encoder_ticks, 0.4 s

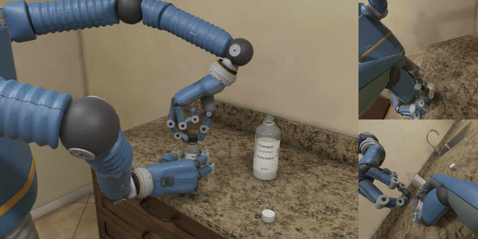R joints 79 4 43 92 -31 70 42, 668 206 85, 32 94 -14, 95 -32 0, 44, tips 26 39 198, 42 109 200, 10 109 199, -19 69 90. L joints 99 16 60 58 131 104 27, 671 215 163, 0 -2 -100, 99 -13 1, 24, tips 26 -49 198, 42 -98 199, 11 -99 199, -19 -69 90. Torso joints 430. Camera 629 -888 649, 0 93 -37, 100 0 -2
2952,2088,2538,3097,1701,2840,2527,44,26,39,198,42,109,200,10,109,199,-19,69,90,3173,2228,2729,2704,3534,3229,2356,24,26,-49,198,42,-98,199,11,-99,199,-19,-69,90,430

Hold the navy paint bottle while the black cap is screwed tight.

2952,2088,2538,3097,1701,2839,2526,29,28,70,190,39,94,195,10,93,193,-19,69,89,3256,2187,2655,2922,3295,3179,1952,9,29,-79,188,39,-81,194,10,-87,193,-19,-69,90,430
